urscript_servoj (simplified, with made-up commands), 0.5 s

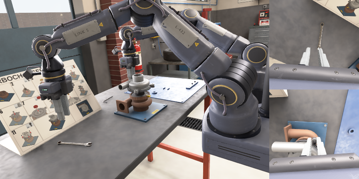R joints -17 62 35 57 134 -85 43, 546 68 138, 0 0 -100, 14 -99 0, 14. L joints -6 45 -63 65 26 75 -21, 509 480 138, 0 -1 -100, 43 -90 1, 22. Torso joints 516. Base. Camera -54 775 394, 61 -73 -32, -78 -61 -10
right: servoj([-0.2974, 1.0836, 0.6038, 0.9869, 2.3443, -1.4784, 0.7444])
right: rq_move(223)
left: servoj([-0.0962, 0.7881, -1.0944, 1.1428, 0.4508, 1.3089, -0.3673])
left: rq_move(204)
set_torso([0.516])
set_base([0.000, 0.000, 0.0000])

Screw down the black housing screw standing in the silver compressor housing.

right: servoj([-0.3189, 1.0561, 0.5276, 1.0056, 2.4068, -1.4454, 1.2410])
right: rq_move(239)
